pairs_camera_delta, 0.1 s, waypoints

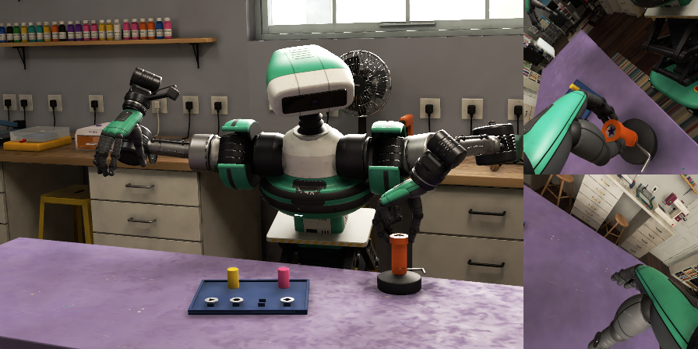R -324 -19 1919, 3 98 19, -55 18 -82, 96, tips 15 -12 123, 21 106 124, 4 106 125, -13 107 122, -28 104 102. L 293 131 1703, 3 98 19, 86 7 -50, 30, tips 19 -24 124, 24 -68 125, 6 -70 125, -10 -43 56, -22 -42 51. Base. Camera 1401, -3 -98 -19

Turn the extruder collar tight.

R: position x=+1 y=+0 z=-1 rotation rx=-0.2 ry=-0.3 rz=-0.1 | L: position x=-1 y=-1 z=-2 rotation rx=+0.0 ry=-3.7 rz=-0.8 grip=+4 thumb thumb_x=+0 thumb_y=+2 thumb_z=+0 index index_x=+0 index_y=-3 index_z=+0 middle middle_x=+0 middle_y=-1 middle_z=+0 ring ring_x=+0 ring_y=+1 ring_z=+0 little little_x=+0 little_y=+0 little_z=+0 | base forward=+1 left=+0 turn_left=+0.0
